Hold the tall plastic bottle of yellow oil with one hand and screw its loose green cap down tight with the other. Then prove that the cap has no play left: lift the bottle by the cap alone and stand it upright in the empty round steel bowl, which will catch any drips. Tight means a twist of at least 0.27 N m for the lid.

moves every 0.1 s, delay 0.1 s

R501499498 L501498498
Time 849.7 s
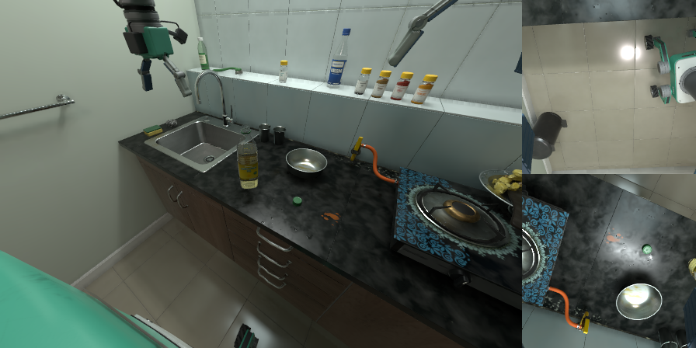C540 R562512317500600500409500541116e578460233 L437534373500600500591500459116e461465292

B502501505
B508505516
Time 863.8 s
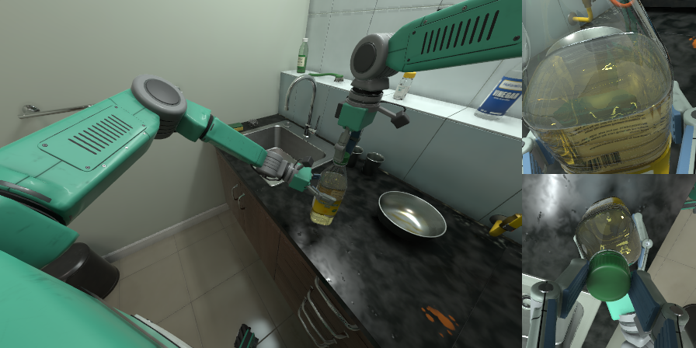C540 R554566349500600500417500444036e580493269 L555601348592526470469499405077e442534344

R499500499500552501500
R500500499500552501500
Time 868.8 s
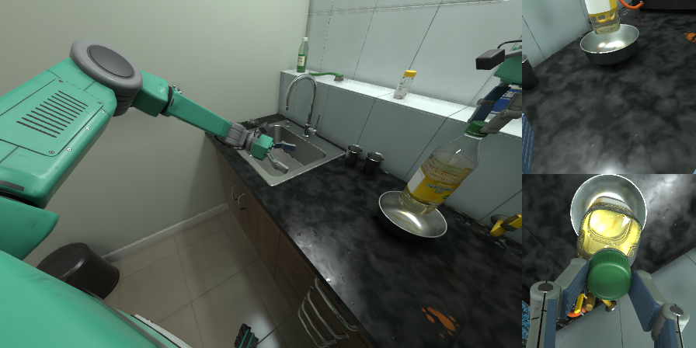C540 R621542340500600500531500595036e598487257 L524586371592526470469499405116e423520341

hold
hold
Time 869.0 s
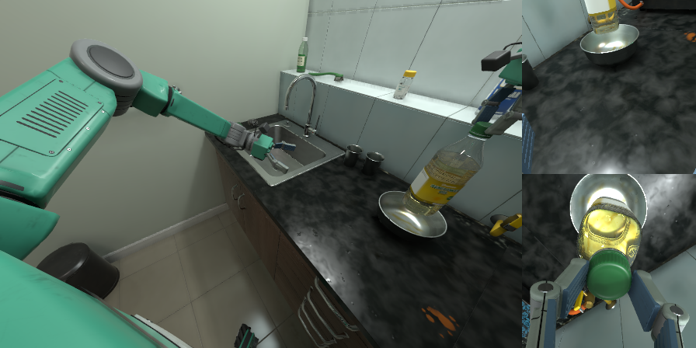C540 R623542340500600500531500595036e599488257 L524586371592526470469499405116e423520341

hold
hold
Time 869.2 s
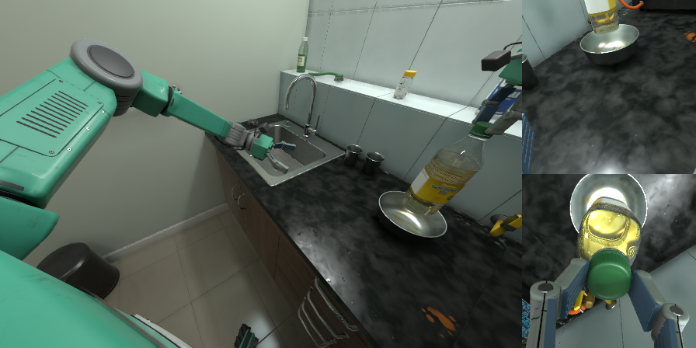C540 R623542340500600500531500595036e599488257 L524586371592526470469499405116e423520341

hold
R498495496
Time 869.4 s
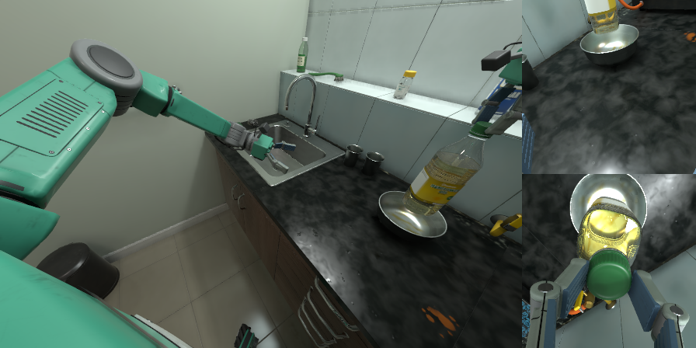C540 R623542340500600500531500595036e599488257 L524586371592526470469499405116e423520341

R497495496 L499497497
L499497497
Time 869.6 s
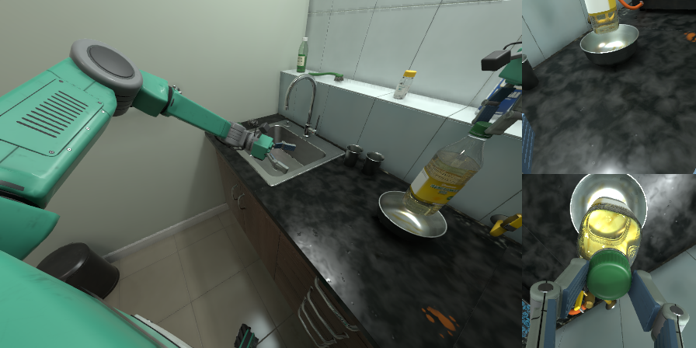C540 R623542340500600500531500595036e599488257 L524586371592526470469499405116e423520341

hold
hold
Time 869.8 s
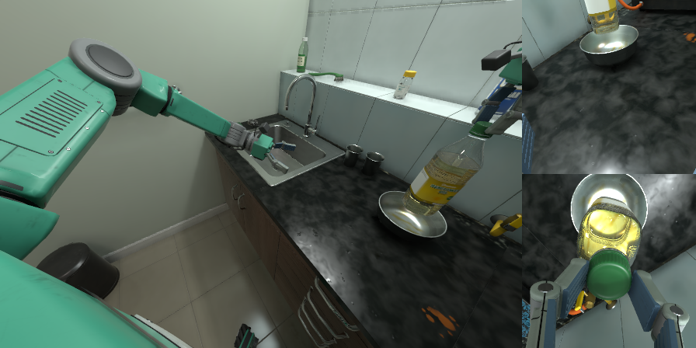C540 R622542340500600500531500595036e599487257 L524586370592526470469499405116e423520341

R499505497
R499514497
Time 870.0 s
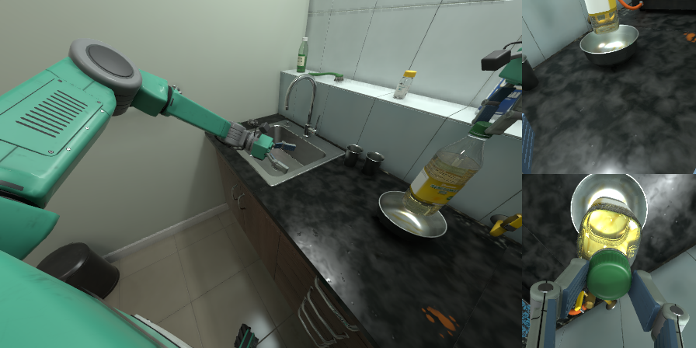C540 R622542340500600500531500595036e599487256 L524586371592526470469499405116e423520341

R499522497
R500524497
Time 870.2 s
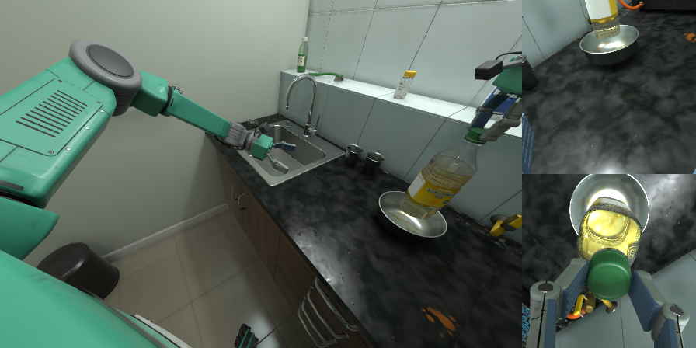C540 R622546340500600500531500595036e600487256 L524586371592526470469499405116e423520341

R499526497
R499525497
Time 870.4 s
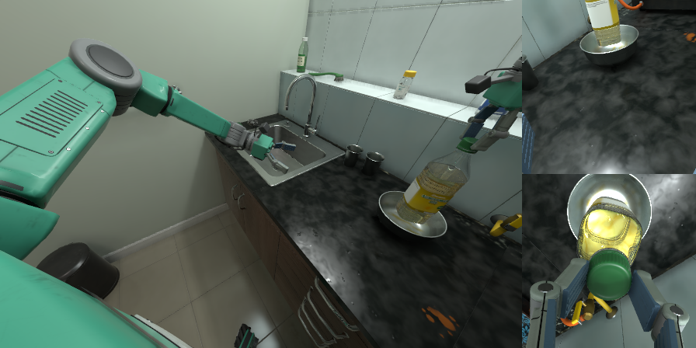C540 R622553340500600500531500595036e600488256 L524586370592526470469499405116e423520341

R499522497
R500518497
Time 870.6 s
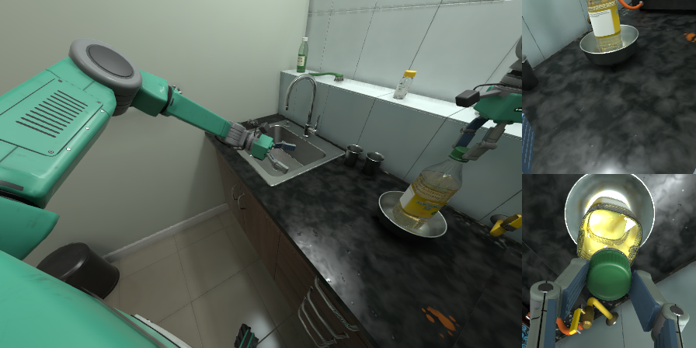C540 R622560340500600500531500595036e601489257 L524586370592526470469499405116e423520341

R499512497
R499506497
